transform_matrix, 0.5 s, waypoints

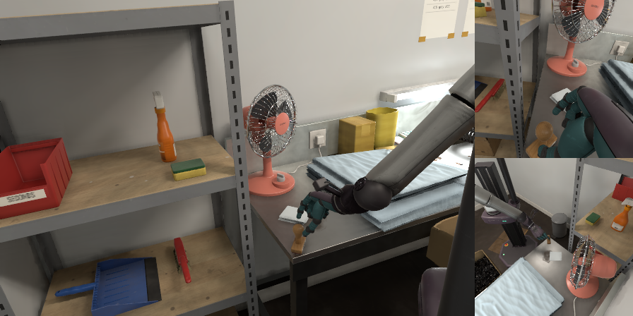R 303 446 881, -14 49 -86, 86 49 14, 35, tips 15 12 124, 15 81 125, 6 44 74, -10 40 66, -21 39 60. Camera -401 252 1382, 82 44 -38, 44 -89 -8
matrix: -0.492 0.858 -0.145 0.303 0.715 0.493 0.495 0.446 0.496 0.140 -0.857 0.881; gripper: 0.035; thumb: 0.015 0.012 0.124; index: 0.015 0.081 0.125; middle: 0.006 0.044 0.074; ring: -0.010 0.040 0.066; little: -0.021 0.039 0.060

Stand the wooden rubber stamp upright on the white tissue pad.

matrix: -0.485 0.863 -0.143 0.300 0.724 0.488 0.488 0.455 0.491 0.133 -0.861 0.865; gripper: 0.034
